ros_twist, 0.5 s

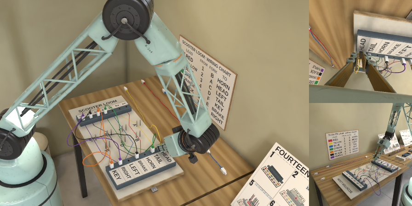R 366 -466 74, 42 54 -73, -79 61 0, 12. Camera -566 -784 1029, 75 30 -59, 39 -92 4

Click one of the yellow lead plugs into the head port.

twist: {linear: {x: 0.000, y: -0.001, z: -0.009}, angular: {x: 0.00, y: 0.00, z: 0.00}}
gripper: {position: 0.000}
